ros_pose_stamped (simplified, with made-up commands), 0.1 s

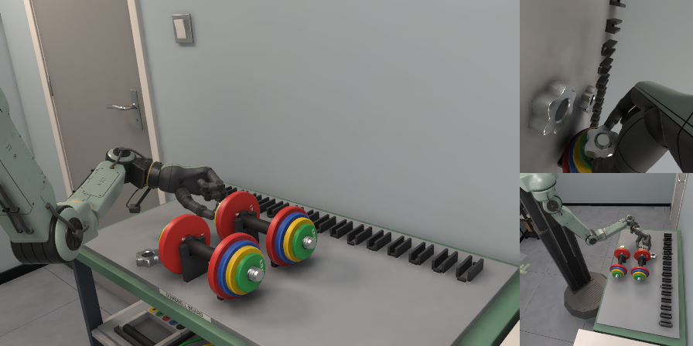R 445 403 87, 55 -73 -41, 80 60 0, 31, tips 15 21 148, 20 87 150, 8 54 76, -13 52 68. Base. Camera 387 -696 554, 13 93 -33, 98 -17 -8
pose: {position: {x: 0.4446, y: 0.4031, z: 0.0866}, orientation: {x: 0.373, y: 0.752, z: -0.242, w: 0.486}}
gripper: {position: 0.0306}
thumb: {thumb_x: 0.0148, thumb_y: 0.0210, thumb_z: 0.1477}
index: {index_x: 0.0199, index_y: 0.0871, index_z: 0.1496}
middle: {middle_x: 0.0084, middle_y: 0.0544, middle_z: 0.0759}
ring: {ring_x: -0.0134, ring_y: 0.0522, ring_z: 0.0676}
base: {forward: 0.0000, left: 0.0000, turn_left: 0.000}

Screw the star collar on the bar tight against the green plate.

pose: {position: {x: 0.4436, y: 0.4011, z: 0.0854}, orientation: {x: 0.371, y: 0.753, z: -0.240, w: 0.488}}
gripper: {position: 0.0322}
thumb: {thumb_x: 0.0154, thumb_y: 0.0184, thumb_z: 0.1479}
index: {index_x: 0.0204, index_y: 0.0836, index_z: 0.1494}
middle: {middle_x: 0.0084, middle_y: 0.0538, middle_z: 0.0761}
ring: {ring_x: -0.0133, ring_y: 0.0515, ring_z: 0.0679}
base: {forward: -0.0002, left: 0.0000, turn_left: 0.000}
